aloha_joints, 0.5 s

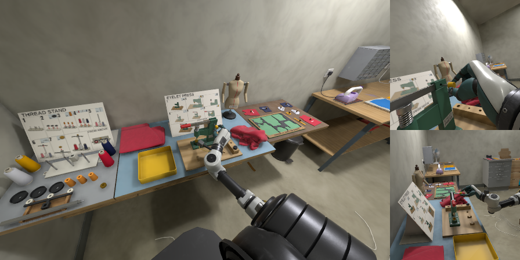R joints -5 28 93 -76 -60 147, 467 -495 202, 84 -48 -26, -22 -73 64, 4, tips 15 33 124, 16 59 125, 7 45 62, -10 43 56, -22 42 51. Torso joints 365. Base. Head -35 39. Camera 73 -54 676, 62 -44 -65, -57 -82 1
[-0.086, 0.494, 1.623, -1.329, -1.042, 2.572, 0.04, 0.015, 0.033, 0.124, 0.016, 0.059, 0.125, 0.007, 0.045, 0.062, -0.010, 0.043, 0.056, -0.022, 0.042, 0.051, 0.365, 0.000, 0.000, 0.000, -0.612, 0.683]

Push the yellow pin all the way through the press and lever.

[-0.045, 0.481, 1.580, -1.352, -1.032, 2.583, 0.00, 0.020, 0.066, 0.109, 0.022, 0.027, 0.109, 0.007, 0.045, 0.063, -0.010, 0.043, 0.056, -0.021, 0.042, 0.051, 0.365, 0.000, 0.000, 0.000, -0.612, 0.683]
